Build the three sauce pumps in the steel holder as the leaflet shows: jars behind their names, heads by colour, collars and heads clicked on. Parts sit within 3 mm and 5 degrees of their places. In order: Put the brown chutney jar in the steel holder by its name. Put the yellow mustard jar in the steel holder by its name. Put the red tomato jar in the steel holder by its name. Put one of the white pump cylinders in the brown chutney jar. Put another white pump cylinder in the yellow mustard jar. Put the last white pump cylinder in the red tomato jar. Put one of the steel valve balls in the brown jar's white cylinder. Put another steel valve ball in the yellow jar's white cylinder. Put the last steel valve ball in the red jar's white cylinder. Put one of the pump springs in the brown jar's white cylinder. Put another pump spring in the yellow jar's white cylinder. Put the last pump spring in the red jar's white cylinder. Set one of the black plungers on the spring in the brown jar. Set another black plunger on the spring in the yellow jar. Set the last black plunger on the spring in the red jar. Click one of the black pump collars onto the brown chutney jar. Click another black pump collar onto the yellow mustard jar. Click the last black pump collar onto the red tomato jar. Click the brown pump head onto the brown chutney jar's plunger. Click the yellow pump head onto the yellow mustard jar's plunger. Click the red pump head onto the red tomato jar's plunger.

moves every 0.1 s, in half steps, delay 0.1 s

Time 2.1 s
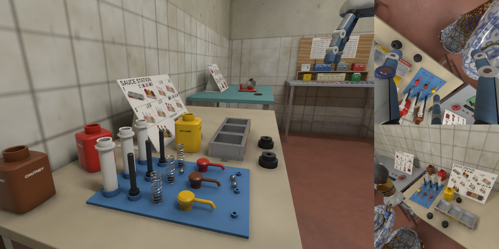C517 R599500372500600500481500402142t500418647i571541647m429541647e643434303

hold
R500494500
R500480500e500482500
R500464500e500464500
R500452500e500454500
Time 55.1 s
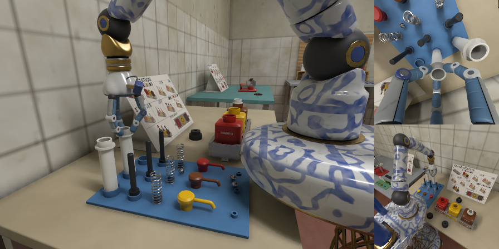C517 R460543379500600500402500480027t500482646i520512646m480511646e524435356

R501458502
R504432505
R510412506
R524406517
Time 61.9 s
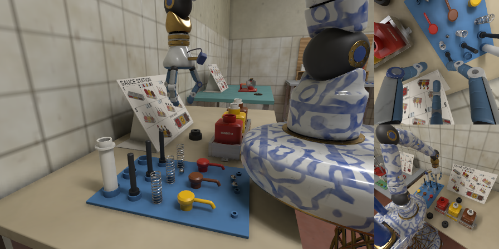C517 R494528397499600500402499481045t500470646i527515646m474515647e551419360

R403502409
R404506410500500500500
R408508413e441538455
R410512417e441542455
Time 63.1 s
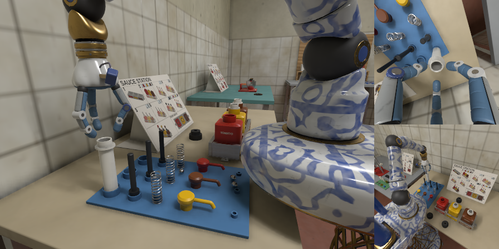C517 R454537359500600500402500481045t500470646i527515646m474515647e525436343

hold
R500500500500500500500
hold
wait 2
Re500494518
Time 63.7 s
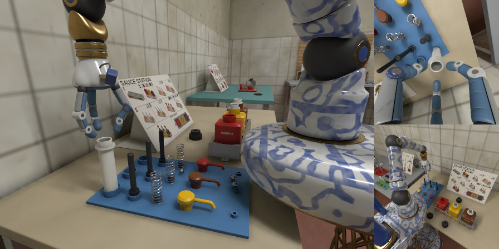C517 R454537359500600500402500481045t500470646i527515646m474515647e525436343

Re499492531
Re501492530
hold
hold
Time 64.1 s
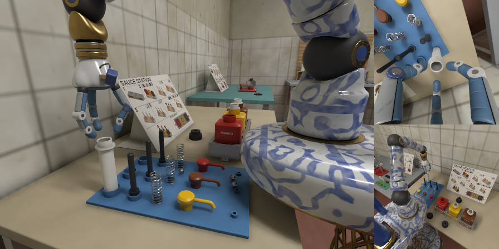C517 R454537359500600500402500481045t500470646i527515646m474515647e525435347

hold
R501514502
R501526502
R500532500
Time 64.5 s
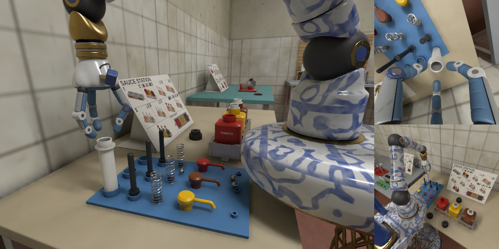C517 R454538359500600500402500481045t500470646i527515646m474515647e525435348

R499528498
R500516500
R500506500
hold
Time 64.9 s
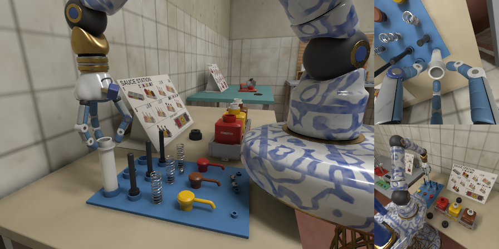C517 R454543359500600500402500481045t500470646i527515646m474515647e523437347

hold
Rt500502500i498499500m502498500
Rt500504500i496498500m504497500
Rt500504500m504497500
Rt500504500i496498500m505498500
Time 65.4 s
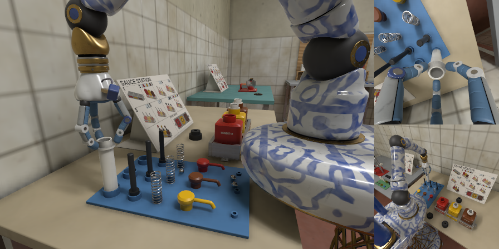C517 R454544359500600500402500481040t500472646i525514646m476513647e523437347

Rt500504500i496498500m505498500
Rt500504500i496498500m505498500
Rt500504500i496498500m504497500
Rt500501500i499500500m501499500
Rt500504498i494497497m506496497
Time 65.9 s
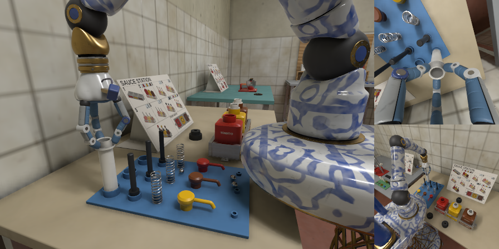C517 R454543359500600500402500481030t500477647i521512647m481511647e523437347

Rt500508496i489494495m511493494
Rt500511495i487492493m514492492
R501496502m513493493
R501490502
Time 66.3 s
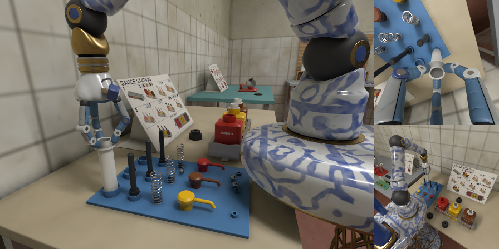C517 R454544359500600500402500481028t500478646i520511646m482510646e523437347

R500474500m512493494
R502454499
R505428502
R511410508
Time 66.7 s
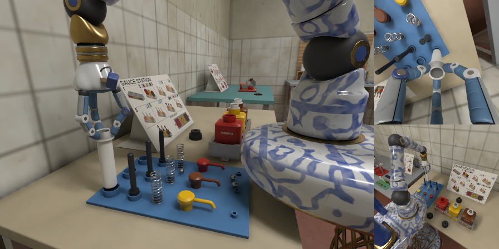C517 R454536359500600500402500481028t500478646i520511646m482510646e525435348

R525404519
R540408532
R559418545
R570430555
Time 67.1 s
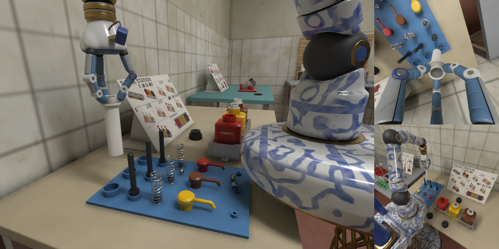C517 R460517363499600500402499481027t500478646i519511645m483510646e535427351

R582444561
R589454566
R593464571
R597472574
